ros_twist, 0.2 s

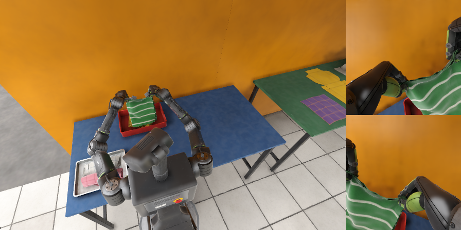R 698 -76 1074, 37 30 -88, 92 -3 38, 0, tips 16 38 124, 22 51 126, 2 47 126, -13 47 122, -28 49 109. L 696 92 1082, 38 -16 -91, -92 4 -39, 0, tips 14 -38 125, 22 -51 126, 3 -50 128, -13 -47 122, -28 -49 109. Base. Camera -272 26 1909, 64 -19 -74, -30 -95 -2

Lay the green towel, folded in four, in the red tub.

right_twist: {linear: {x: 0.039, y: 0.002, z: -0.025}, angular: {x: 0.00, y: -0.06, z: 0.02}}
right_gripper: {position: 0.000}
right_thumb: {thumb_x: 0.000, thumb_y: 0.000, thumb_z: 0.000}
right_index: {index_x: 0.000, index_y: 0.000, index_z: 0.000}
right_middle: {middle_x: 0.000, middle_y: 0.000, middle_z: 0.000}
right_ring: {ring_x: 0.000, ring_y: 0.000, ring_z: 0.000}
right_little: {little_x: 0.000, little_y: 0.000, little_z: 0.000}
left_twist: {linear: {x: 0.040, y: -0.001, z: -0.024}, angular: {x: 0.01, y: -0.05, z: 0.00}}
left_gripper: {position: 0.000}
left_thumb: {thumb_x: 0.000, thumb_y: 0.000, thumb_z: 0.000}
left_index: {index_x: 0.000, index_y: 0.000, index_z: 0.000}
left_middle: {middle_x: 0.000, middle_y: 0.000, middle_z: 0.000}
left_ring: {ring_x: 0.000, ring_y: 0.000, ring_z: 0.000}
left_little: {little_x: 0.000, little_y: 0.000, little_z: 0.000}
cmd_vel: {linear: {x: 0.000, y: 0.000}, angular: {z: 0.00}}
